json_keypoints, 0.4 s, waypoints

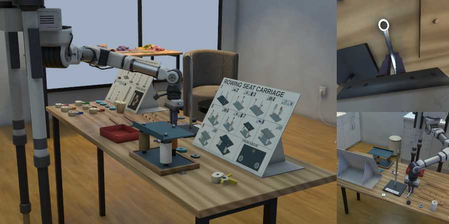R 778 -6 12, -1 0 -100, 10 100 0, 13. Base. Camera -299 -1731 539, 51 83 -23, 85 -52 0
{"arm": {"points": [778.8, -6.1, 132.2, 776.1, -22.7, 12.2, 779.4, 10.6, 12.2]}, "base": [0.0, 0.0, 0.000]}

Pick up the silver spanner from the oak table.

{"arm": {"points": [779.4, -5.4, 144.1, 777.1, -15.2, 24.1, 779.1, 4.7, 24.2]}, "base": [0.0, 0.2, 0.000]}
